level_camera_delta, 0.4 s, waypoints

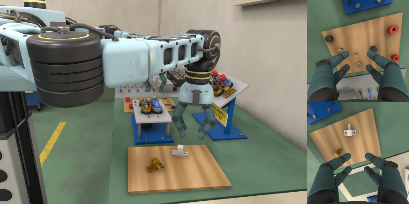R 112 256 494, 1 100 1, 98 0 -20, 31, tips 19 -23 131, 19 24 131, -19 23 131, -19 -23 131. L 17 294 1014, 0 100 0, -100 0 7, 39, tips 19 28 131, 19 -27 131, -19 -28 131, -19 28 131. Base. Camera 392, 1 34 94, 100 -3 0

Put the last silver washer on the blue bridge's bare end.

R500500500500500500499t500499500i500500501m500500500r500500500 L501550591501498500501t500500500i500499500m500500500r500500500 B500500500
